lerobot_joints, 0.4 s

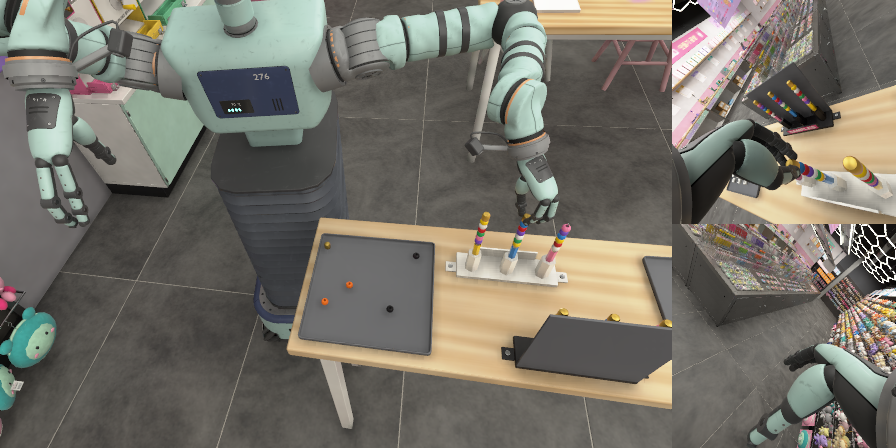R joints 138 56 -89 88 -112 99 -149, 526 -83 1251, 0 0 -100, 100 0 0, 81, tips 13 -10 103, 18 89 104, 3 90 105. L joints -37 87 49 119 90 -83 78, 384 521 989, -1 0 -100, -85 -53 1, 6, tips 14 -30 104, 21 -48 106, 5 -48 105. Torso joints 215. Base. Camera 866 249 1592, -62 -9 -78, -3 100 -9
{"right_j1.pos": 138.1, "right_j2.pos": 56.2, "right_j3.pos": -89.1, "right_j4.pos": 88.1, "right_j5.pos": -111.9, "right_j6.pos": 98.7, "right_j7.pos": -148.9, "right_grip.pos": 100, "right_thumb_x.pos": 12.6, "right_thumb_y.pos": -10.3, "right_thumb_z.pos": 103.3, "right_index_x.pos": 17.8, "right_index_y.pos": 89.0, "right_index_z.pos": 104.3, "right_middle_x.pos": 3.4, "right_middle_y.pos": 89.6, "right_middle_z.pos": 105.3, "left_j1.pos": -37.4, "left_j2.pos": 87.4, "left_j3.pos": 49.3, "left_j4.pos": 119.3, "left_j5.pos": 89.7, "left_j6.pos": -82.9, "left_j7.pos": 78.2, "left_grip.pos": 7, "left_thumb_x.pos": 13.6, "left_thumb_y.pos": -29.8, "left_thumb_z.pos": 104.3, "left_index_x.pos": 20.7, "left_index_y.pos": -47.9, "left_index_z.pos": 105.6, "left_middle_x.pos": 4.9, "left_middle_y.pos": -48.4, "left_middle_z.pos": 105.4, "t1.pos": 215.2, "forward.pos": 0.0, "left.pos": 0.0, "turn_left.pos": 0.0}

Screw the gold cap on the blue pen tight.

{"right_j1.pos": 138.1, "right_j2.pos": 56.1, "right_j3.pos": -89.2, "right_j4.pos": 88.0, "right_j5.pos": -111.9, "right_j6.pos": 98.7, "right_j7.pos": -149.0, "right_grip.pos": 100, "right_thumb_x.pos": 12.6, "right_thumb_y.pos": -10.3, "right_thumb_z.pos": 103.3, "right_index_x.pos": 17.8, "right_index_y.pos": 89.0, "right_index_z.pos": 104.3, "right_middle_x.pos": 3.4, "right_middle_y.pos": 89.6, "right_middle_z.pos": 105.3, "left_j1.pos": -26.1, "left_j2.pos": 80.6, "left_j3.pos": 44.8, "left_j4.pos": 104.3, "left_j5.pos": 120.3, "left_j6.pos": -78.0, "left_j7.pos": 5.0, "left_grip.pos": 0, "left_thumb_x.pos": 14.7, "left_thumb_y.pos": -42.7, "left_thumb_z.pos": 99.7, "left_index_x.pos": 19.1, "left_index_y.pos": -41.3, "left_index_z.pos": 103.4, "left_middle_x.pos": 4.7, "left_middle_y.pos": -41.5, "left_middle_z.pos": 102.4, "t1.pos": 215.2, "forward.pos": 0.0, "left.pos": 0.0, "turn_left.pos": 0.0}
